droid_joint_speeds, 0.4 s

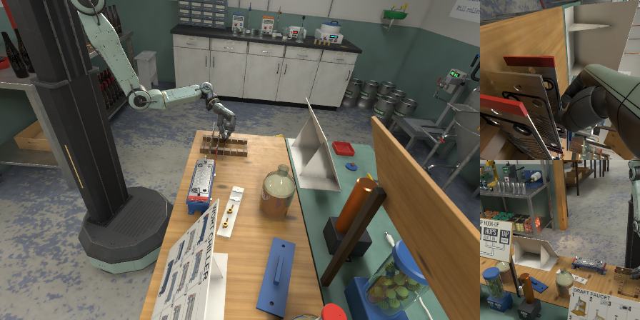R joints -46 11 84 -57 -80 17, 558 204 74, 20 -73 -66, 97 26 0, 0, tips 20 49 148, 22 64 150, 8 52 84, -13 49 75. Torso joints 728. Base. Camera 870 -845 757, -16 78 -61, 96 27 9

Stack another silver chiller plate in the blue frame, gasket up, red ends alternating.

[0.01, 0.01, 0.14, 0.03, -0.08, -0.14, 1.00, 0.001, 0.004, 0.001, 0.000, -0.004, -0.001, 0.000, 0.000, -0.009, 0.000, 0.003, -0.007, 0.000, 0.000, 0.000, 0.000]
